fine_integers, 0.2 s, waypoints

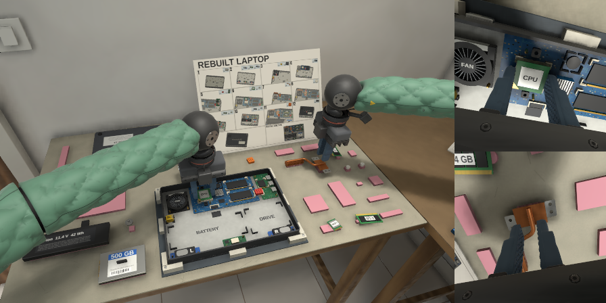R 829 -192 62, 0 0 -100, -100 0 0, 18. L 793 180 38, 0 0 -100, 0 -100 0, 36. Camera 286 254 635, 72 -20 -66, -26 -97 1
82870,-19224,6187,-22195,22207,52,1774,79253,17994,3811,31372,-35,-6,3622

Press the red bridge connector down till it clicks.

82852,-19248,6195,-22200,22203,44,1774,79277,18046,3381,31371,-9,-6,2824
